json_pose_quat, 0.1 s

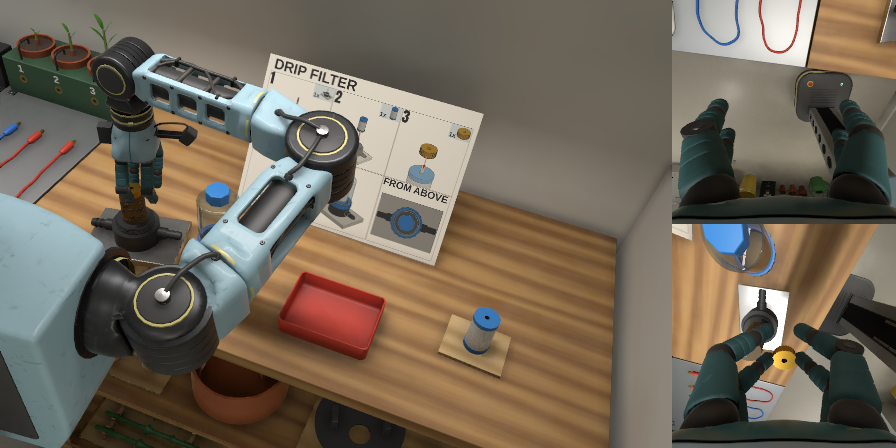R 397 -33 191, 2 0 -100, -97 -26 -1, 19, tips 18 -18 131, 19 18 131, -19 19 131, -19 -19 131. L 287 330 234, 0 0 -100, 0 -100 0, 112, tips 19 66 131, 19 -66 131, -19 -66 131, -19 66 131. Base. Camera -304 -441 896, 71 9 -69, 23 -97 11
{"right": {"position": [0.397, -0.033, 0.191], "rotation": [0.005, -0.793, 0.610, -0.006], "gripper": 0.019, "thumb": [0.018, -0.018, 0.131], "index": [0.019, 0.018, 0.131], "middle": [-0.019, 0.019, 0.131], "ring": [-0.019, -0.019, 0.131]}, "left": {"position": [0.287, 0.330, 0.234], "rotation": [0.002, 1.000, 0.000, -0.001], "gripper": 0.112, "thumb": [0.019, 0.066, 0.131], "index": [0.019, -0.066, 0.131], "middle": [-0.019, -0.066, 0.131], "ring": [-0.019, 0.066, 0.131]}, "base": [0.000, 0.000, 0.000]}

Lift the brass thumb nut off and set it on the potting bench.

{"right": {"position": [0.375, -0.047, 0.154], "rotation": [0.001, -0.716, 0.699, -0.003], "gripper": 0.020, "middle": [-0.019, 0.002, 0.125], "ring": [-0.019, -0.003, 0.125]}, "left": {"rotation": [0.001, 1.000, 0.000, -0.001]}}
